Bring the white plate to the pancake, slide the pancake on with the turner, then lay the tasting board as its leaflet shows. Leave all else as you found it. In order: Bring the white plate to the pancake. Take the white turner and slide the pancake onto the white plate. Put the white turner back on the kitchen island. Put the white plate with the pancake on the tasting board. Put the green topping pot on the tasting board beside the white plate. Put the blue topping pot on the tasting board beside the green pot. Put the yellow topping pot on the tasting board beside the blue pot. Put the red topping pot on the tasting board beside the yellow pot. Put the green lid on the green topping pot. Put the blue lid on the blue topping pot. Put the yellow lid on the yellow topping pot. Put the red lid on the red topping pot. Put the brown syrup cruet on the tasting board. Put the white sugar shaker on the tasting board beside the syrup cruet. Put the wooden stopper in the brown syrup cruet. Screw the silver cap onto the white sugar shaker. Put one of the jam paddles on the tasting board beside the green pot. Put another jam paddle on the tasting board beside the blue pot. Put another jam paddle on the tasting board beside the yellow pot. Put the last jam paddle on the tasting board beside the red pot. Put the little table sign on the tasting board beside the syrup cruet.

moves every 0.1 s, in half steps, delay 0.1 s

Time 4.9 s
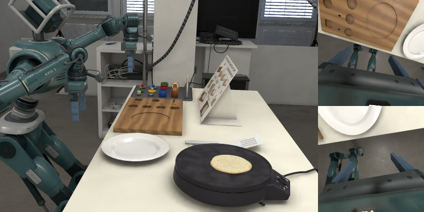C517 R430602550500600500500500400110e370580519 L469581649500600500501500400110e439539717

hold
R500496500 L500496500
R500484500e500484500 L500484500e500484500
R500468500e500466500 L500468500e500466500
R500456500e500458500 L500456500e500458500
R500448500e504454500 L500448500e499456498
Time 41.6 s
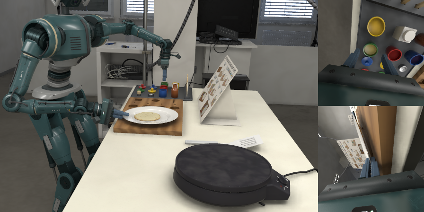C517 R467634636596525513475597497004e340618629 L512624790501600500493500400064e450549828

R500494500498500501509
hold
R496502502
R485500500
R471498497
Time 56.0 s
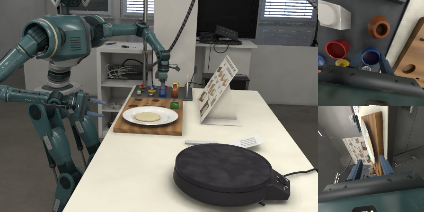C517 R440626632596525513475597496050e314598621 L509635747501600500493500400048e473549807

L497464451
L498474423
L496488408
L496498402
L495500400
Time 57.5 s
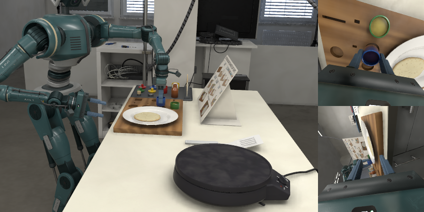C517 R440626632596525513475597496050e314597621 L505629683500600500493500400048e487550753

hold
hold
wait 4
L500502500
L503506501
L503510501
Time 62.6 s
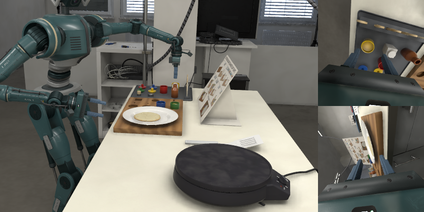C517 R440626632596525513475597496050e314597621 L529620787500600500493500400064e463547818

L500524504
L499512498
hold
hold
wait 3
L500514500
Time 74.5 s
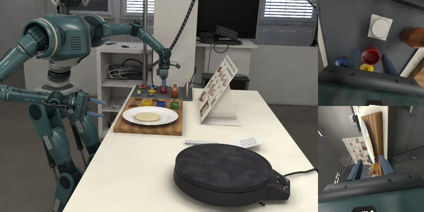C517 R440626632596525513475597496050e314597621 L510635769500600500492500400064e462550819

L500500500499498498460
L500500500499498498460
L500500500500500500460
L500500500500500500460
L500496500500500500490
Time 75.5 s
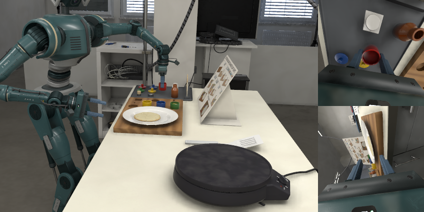C517 R440626632596525513475597496050e314597621 L508629763501600500493500400048e462549820

L457494408e540490457
L453500405
L453500403
L454500406
L456500406
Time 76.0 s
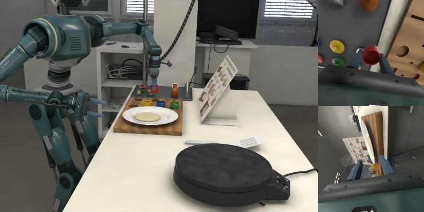C517 R440626632596525513475597496050e314597621 L496627740501600500493501400048e473547807

L453500405e542496424
L454498406e538494419
L456498406e533498414
L456500406e528502408
Re501498497 L453500405
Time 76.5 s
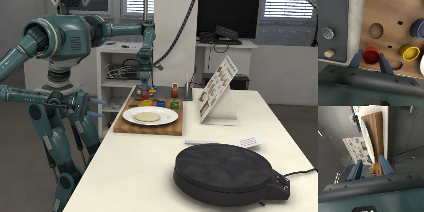C517 R440626632596525513475597496050e314597621 L482627711500600500493500400048e484546785

L453500405
L459500413
L463498422
L474506448
L485510469
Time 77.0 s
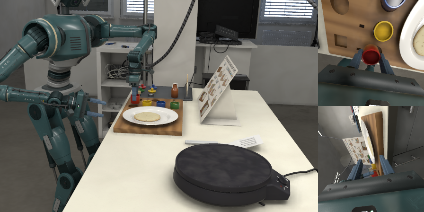C517 R440626632596525513475597496050e314597621 L471627689500600500493500400048e487549759

L494506485
hold
hold
L501500502
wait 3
L501500502
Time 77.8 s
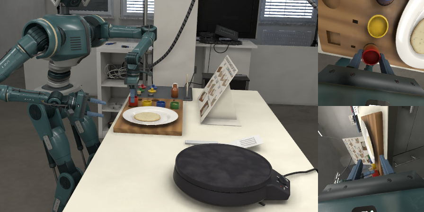C517 R440626632596525513475597496050e314597621 L469629685500600500493500400048e487550755

hold
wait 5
L500502500
L497506499498500501500
L496508500
L498510501
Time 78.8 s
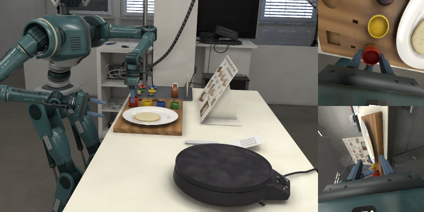C517 R440626632596525513475597496050e314597621 L469630685500600499493499400048e487551755

L500510500
L500510500
L500510500e500496494
L500510500e499498492
L500508500
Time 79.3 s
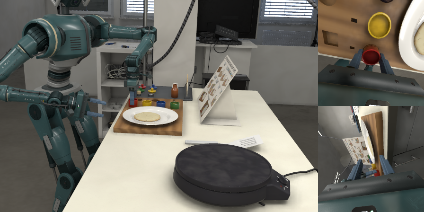C517 R440626632596525513475597496050e314597621 L469633685500600499493499400048e487551754

L500510500
L500508500
hold
hold
L500500500
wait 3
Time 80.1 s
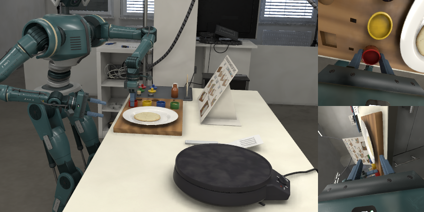C517 R440626632596525513475597496050e314597621 L469634685500600499493499400048e487552754

L500500500500500500512
hold
hold
hold
L500494500
L500480500
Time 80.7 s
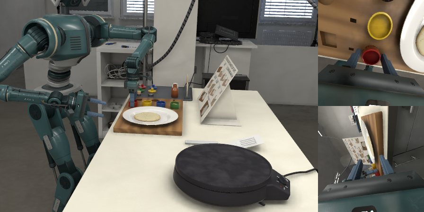C517 R440626632596525513475597496050e314597621 L469634685500600499493499400060e487552754

L499462503
L500440506
L501438523
L505462559
L507488588
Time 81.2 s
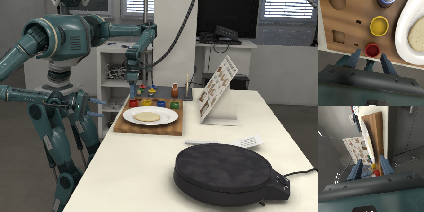C517 R440626632596525513475597496050e314597621 L469623687500600499493499400060e487546758

L506498597
L506500597501500502474
L507500599e474494598
L507502599e466496599
L506500597e457502598
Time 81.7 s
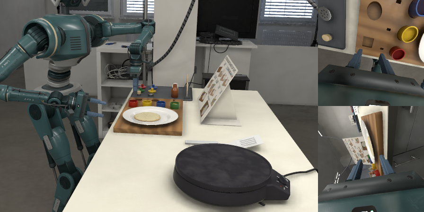C517 R440626632596525513475597496050e314597621 L471621714500600499493499400045e483544786

L506500597502502499500e449502600
L506500597
L506502597
L507502599
L507500599
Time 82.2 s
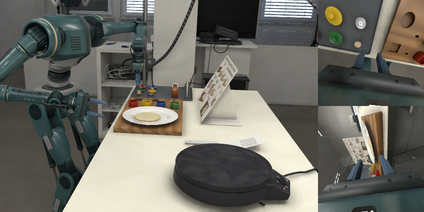C517 R440626632596525513475597496050e314597621 L473621741500600499492499400034e467546814

L506500597
L507502593
L507504584
L505510563
L503520533
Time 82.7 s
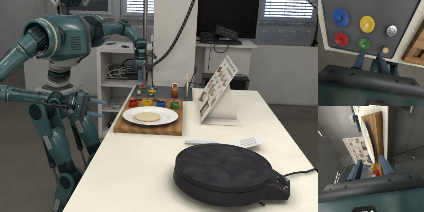C517 R440626632596525513475597496050e314597621 L475621767500600499492499400034e441551833

L501522508
L500514500
hold
hold
hold
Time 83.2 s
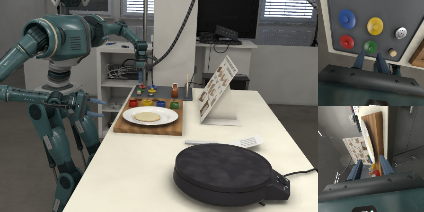C517 R440626632596525513475597496050e314597621 L475625771500600500492500400034e438552834

hold
hold
hold
L502498499
hold
L500500500
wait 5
L500514500
L499530503
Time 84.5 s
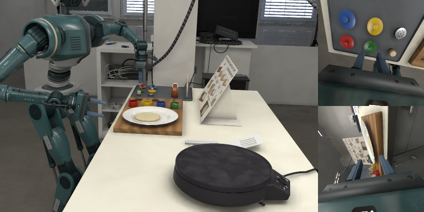C517 R440626632596525513475597496050e314597621 L475625771500600500492500400034e438552834

L500540504
L502544504500498500500
L501536502
L500524500
L500512500
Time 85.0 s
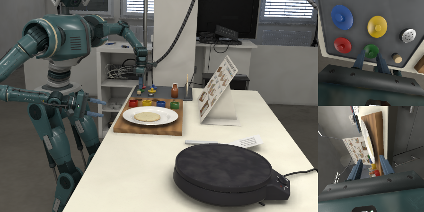C517 R440626632596525513475597496050e314597621 L475635772500600500493500400034e441552833

hold
hold
L500500500500500500467
hold
hold
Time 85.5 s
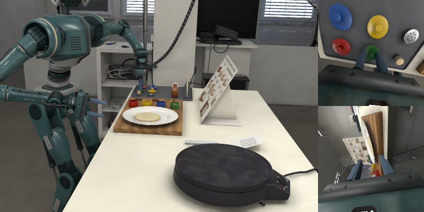C517 R440626632596525513475597496050e314597621 L476637772500600500493500400025e442552832

hold
hold
hold
L500496500
L499480498
L502462495
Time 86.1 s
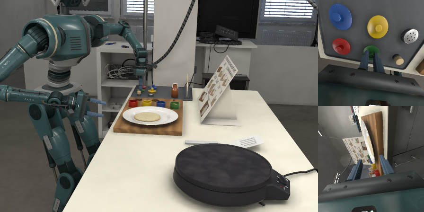C517 R440626632596525513475597496050e314597621 L475636772500600500493500400014e442552833

L511442480
L522432460
L536448435
L545476416
L550490407e600478428
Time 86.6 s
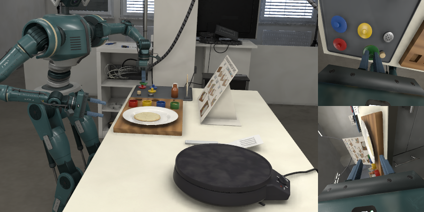C517 R440626632596525513475597496050e314597621 L481622760500600500493500400014e448550829

L551498405e594478419
L551500405
L551500405
L551500405
L550500407
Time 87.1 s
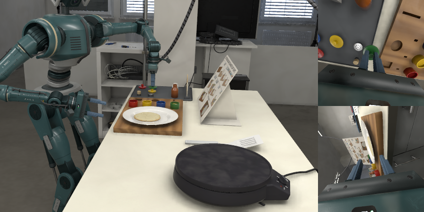C517 R440626632596525513475597496050e314597621 L495621734499600500493500400014e473546806

L552500407
L551500405e537498406
L551500405e531500398
L552498407
L552500407
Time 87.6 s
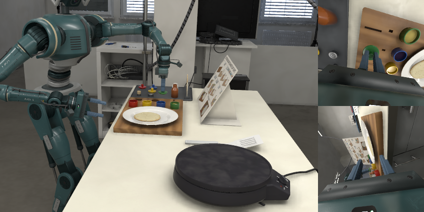C517 R440626632596525513475597496050e314596621 L509621707499600500493500400014e485546779

L551500409
L549500414
L544500423
L531506446
L518510471
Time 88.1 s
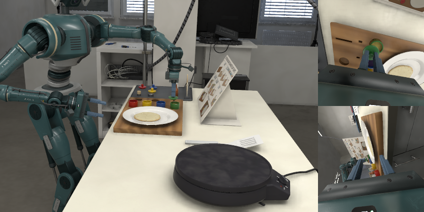C517 R440626632596525513475597496050e314597621 L521621685499600500493500400014e486550751

L511508489
hold
hold
hold
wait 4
L500502500
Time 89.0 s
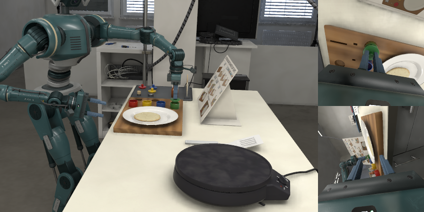C517 R440626632596525513475597496050e314597621 L523623681500600499493499400014e485552745

L500506500
L500510500
L500510500
L500510500
L500510500
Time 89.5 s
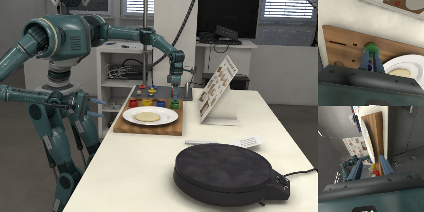C517 R440626632596525513475597496050e314597621 L523625681500600500493499400014e485553745

L499510498
L499510498
L500508500
hold
hold
L501504502502500499510
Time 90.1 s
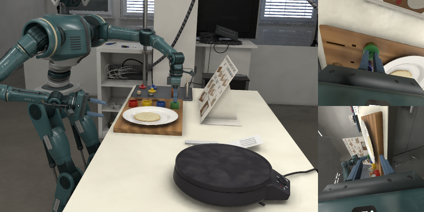C517 R440626632596525513475597496050e314597621 L523627681500600499493499400014e485554744

hold
hold
L500500500
L499488498
L499470498
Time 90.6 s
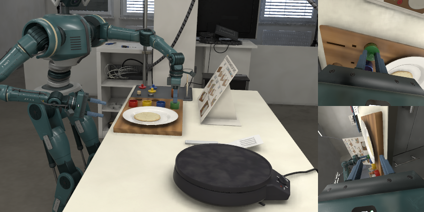C517 R440626632596525513475597496050e314597621 L523627681500600500493500400024e485554744

L499452507
L495438524
L486448549
L479476578
L476496597
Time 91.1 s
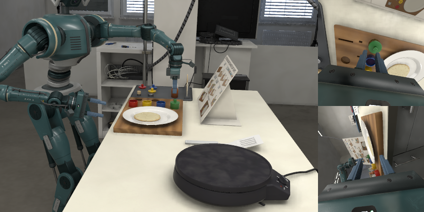C517 R440626632596525513475597496050e314597621 L521615686501600500493500400024e487547752

L473500600e495486606
L472500603500500500509e486482606
L472502603
L473502605501500502500
L474500604
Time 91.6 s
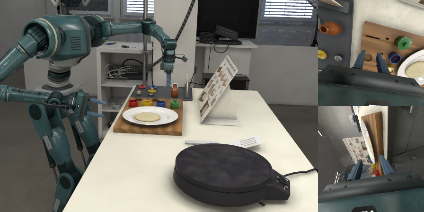C517 R440626632596525513475597496050e314597621 L514614714501600500493500400033e484543782

L474502602
L473500600
L473500600
L474500602
L473500600
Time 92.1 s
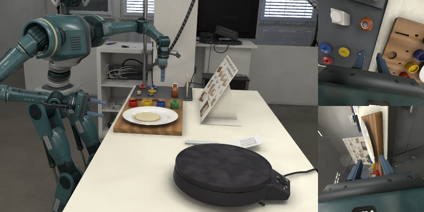C517 R440626632596525513475597496050e314597621 L508614739501600500493500400033e472544808

L473500600
L473500600
L475500600
L475500601
L473502600
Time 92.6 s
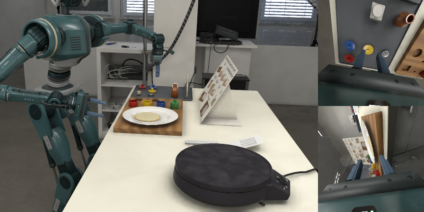C517 R440626632596525513475597496050e314597621 L500614771501600500493500400033e451549828

L477516584
L484538561
L491548536
L497542514
L499528503
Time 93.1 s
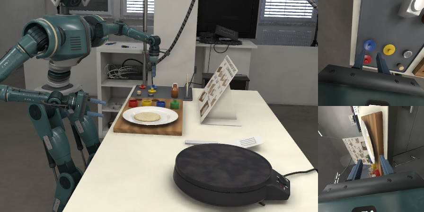C517 R440626632596525513475597496050e314597621 L495620790501600500493500400033e435552835

hold
L500502500
hold
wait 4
L500514500
L501530502500502500500
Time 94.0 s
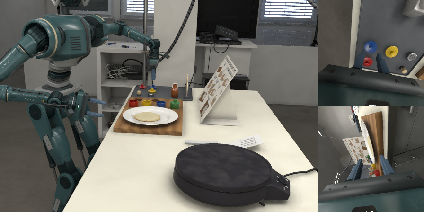C517 R440626632596525513475597496050e314597621 L495625791501600500493500400033e436551835

L501542502
L501546502498500501500
L500536500
L500524500
L500512500
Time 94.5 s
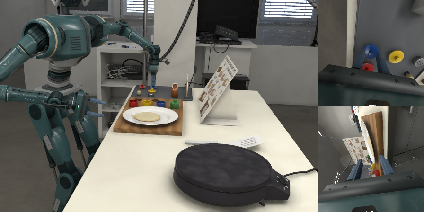C517 R440626632596525513475597496050e314597621 L495634791500600500492500400033e439551834

hold
hold
L500500500500500500467
hold
hold
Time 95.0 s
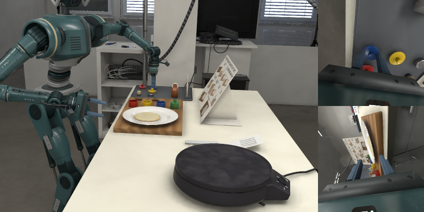C517 R440626632596525513475597496050e314597621 L495636791500600499492499400030e439551834

hold
hold
hold
L500496500
L499482498
L500462496
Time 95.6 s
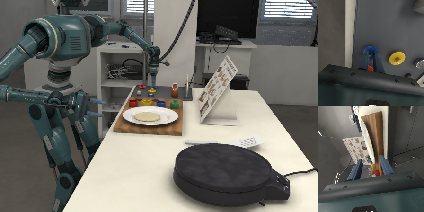C517 R440626632596525513475597496050e314597621 L495636791500600499492499400014e439551834

L502442480
L504434459
L506448432
L509472409
L512488399e579488460
